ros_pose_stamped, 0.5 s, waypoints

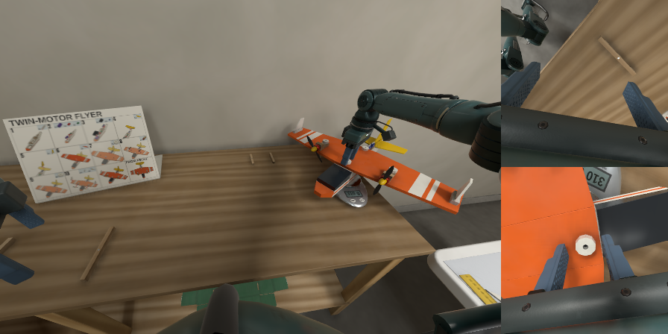R 581 -432 130, 0 0 -100, -55 84 0, 44. L 311 348 209, 0 -1 -100, 86 51 0, 107. Base. Head -7 38. Camera 115 -11 494, 78 -10 -62, -13 -99 0
right_pose: {position: {x: 0.5807, y: -0.4316, z: 0.1297}, orientation: {x: 0.285, y: -0.958, z: 0.000, w: 0.002}}
right_gripper: {position: 0.0439}
left_pose: {position: {x: 0.3110, y: 0.3484, z: 0.2094}, orientation: {x: 0.497, y: 0.868, z: -0.003, w: 0.005}}
left_gripper: {position: 0.1065}
base: {forward: 0.0000, left: 0.0000, turn_left: 0.000}
head: {pan: -0.127, tilt: 0.663}

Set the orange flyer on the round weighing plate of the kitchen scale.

right_pose: {position: {x: 0.5800, y: -0.4310, z: 0.1522}, orientation: {x: 0.289, y: -0.957, z: 0.002, w: 0.004}}
right_gripper: {position: 0.0446}
left_pose: {position: {x: 0.3111, y: 0.3483, z: 0.2095}, orientation: {x: 0.497, y: 0.868, z: -0.004, w: 0.005}}
base: {forward: 0.0001, left: 0.0003, turn_left: 0.000}
